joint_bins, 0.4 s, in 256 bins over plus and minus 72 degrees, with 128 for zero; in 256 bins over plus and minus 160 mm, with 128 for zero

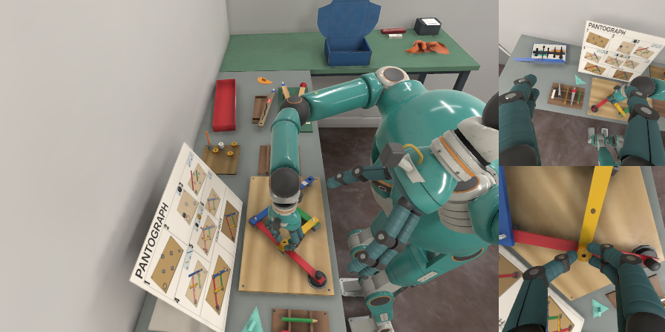R joints 115 12 -73 72 89 -91 -60, 445 157 57, 0 0 -100, -81 58 0, 14, tips 0 -15 145, 12 16 146, -12 17 147. L joints 89 132 -19 116 -59 82 -55, 378 376 434, 68 -2 -74, 3 -100 6, 126, tips 0 75 145, 12 -74 147, -12 -74 147. Torso joints 408. Base. Camera 505 652 809, 3 -73 -68, -100 2 -6

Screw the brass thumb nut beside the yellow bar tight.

127 128 129 130 127 128 218 1 128 128 128 128 128 128 128 128 128 128 128 128 128 128 128 128 255 128 128 128 128 128 128 128 128 128 128 128 128 128
